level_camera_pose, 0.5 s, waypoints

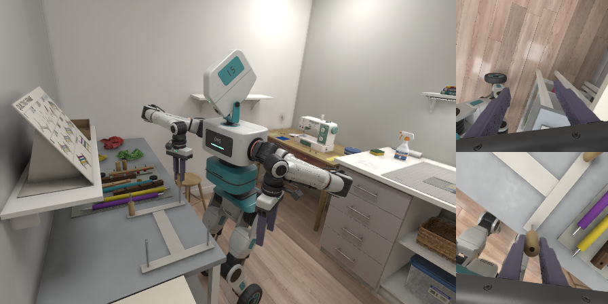R -209 547 1045, 0 100 -1, -87 1 50, 25. L 166 535 644, 0 100 0, -54 0 -84, 80. Base. Camera 709, 2 35 94, 100 -7 0
R448637511500600499413501550025 L541634411500600500446500416080 B500500500

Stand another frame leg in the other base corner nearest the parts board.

R448649511500600499413501550016
